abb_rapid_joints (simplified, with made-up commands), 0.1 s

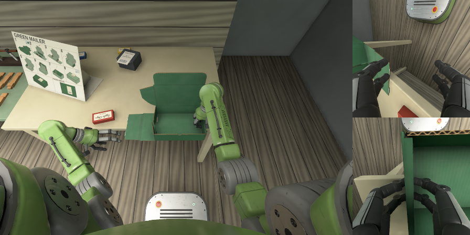R joints -8 -13 61 52 43 -124 -39, 496 -137 822, 1 0 -100, 0 100 0, 4, tips 19 -11 143, 18 9 142, -18 9 142, -18 -11 143. L joints 44 -7 38 65 91 -145 -56, 403 333 798, 14 -57 -81, -17 79 -59, 99, tips 18 58 147, 18 -58 147, -18 -58 147, -18 58 146. Torso joints 717. Base. Head 0 59. Camera 97 1 1551, 51 0 -86, 0 -100 0
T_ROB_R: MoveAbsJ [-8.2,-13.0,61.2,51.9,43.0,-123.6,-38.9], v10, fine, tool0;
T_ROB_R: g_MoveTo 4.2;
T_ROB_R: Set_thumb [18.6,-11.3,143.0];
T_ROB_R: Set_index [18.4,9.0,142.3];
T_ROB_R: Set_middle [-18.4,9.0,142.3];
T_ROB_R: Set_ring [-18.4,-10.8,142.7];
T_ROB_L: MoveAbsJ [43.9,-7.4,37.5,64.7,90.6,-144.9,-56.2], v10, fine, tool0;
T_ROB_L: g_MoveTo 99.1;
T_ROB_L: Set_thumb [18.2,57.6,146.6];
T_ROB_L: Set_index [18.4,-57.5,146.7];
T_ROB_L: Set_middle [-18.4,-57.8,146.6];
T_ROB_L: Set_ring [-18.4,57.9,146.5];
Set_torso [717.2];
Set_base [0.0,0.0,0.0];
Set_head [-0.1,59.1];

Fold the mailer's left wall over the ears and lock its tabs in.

T_ROB_R: MoveAbsJ [-8.0,-12.7,60.5,51.5,42.8,-123.2,-39.3], v40, fine, tool0;
T_ROB_R: g_MoveTo 0.0;
T_ROB_R: Set_thumb [18.6,-4.0,139.8];
T_ROB_R: Set_index [18.4,-5.6,136.1];
T_ROB_R: Set_middle [-18.4,-5.7,135.8];
T_ROB_R: Set_ring [-18.4,5.1,135.7];
T_ROB_L: MoveAbsJ [44.9,-0.7,25.9,60.2,85.7,-135.1,-69.4], v500, fine, tool0;
T_ROB_L: g_MoveTo 99.5;
T_ROB_L: Set_thumb [18.3,57.7,146.5];
T_ROB_L: Set_index [18.4,-57.8,146.7];
T_ROB_L: Set_middle [-18.4,-58.1,146.5];
T_ROB_L: Set_ring [-18.4,57.9,146.2];
Set_base [0.1,0.1,0.0];
